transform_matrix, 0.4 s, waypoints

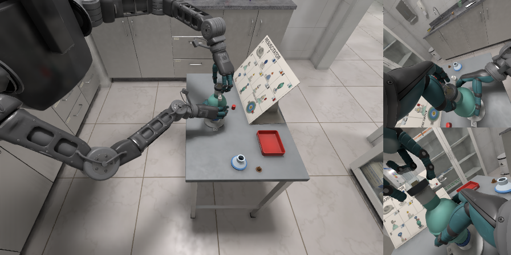R 580 211 118, 31 86 -40, 94 -33 0, 86, tips 15 -5 125, 21 98 127, 4 94 125, -13 93 122. L 580 211 233, 0 0 -100, -66 76 0, 53, tips 15 -13 124, 24 -81 126, 6 -81 125, -10 -40 66. Base. Camera 587 -448 748, -12 61 -78, 98 20 0
right matrix: 0.131 0.943 0.306 0.580 0.381 -0.333 0.863 0.211 0.915 0.003 -0.403 0.118; gripper: 0.086; thumb: 0.015 -0.005 0.125; index: 0.021 0.098 0.127; middle: 0.004 0.094 0.125; ring: -0.013 0.093 0.122
left matrix: -0.755 -0.655 0.005 0.580 -0.655 0.755 0.005 0.211 -0.007 0.000 -1.000 0.233; gripper: 0.053; thumb: 0.015 -0.013 0.124; index: 0.024 -0.081 0.126; middle: 0.006 -0.081 0.125; ring: -0.010 -0.040 0.066
base: 0.000 0.000 0.000

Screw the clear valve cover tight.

right matrix: 0.133 0.943 0.306 0.580 0.381 -0.333 0.862 0.211 0.915 0.002 -0.404 0.117; gripper: 0.071; thumb: 0.013 0.020 0.127; index: 0.020 0.089 0.128; middle: 0.005 0.084 0.124; ring: -0.012 0.088 0.122
left matrix: -0.159 -0.987 -0.001 0.580 -0.987 0.159 0.002 0.212 -0.002 0.001 -1.000 0.233
